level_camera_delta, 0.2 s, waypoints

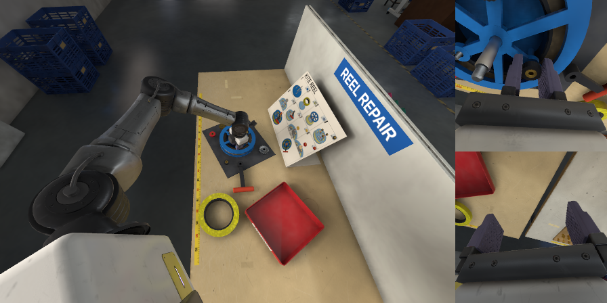R 398 382 -190, 0 100 0, 61 0 -79, 94. L 53 676 429, 0 100 0, 48 0 -88, 26. Head 52 60. Camera 743, 0 87 49, 100 0 0

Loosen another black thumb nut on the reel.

R500500500 L500500500500453500474 E499500
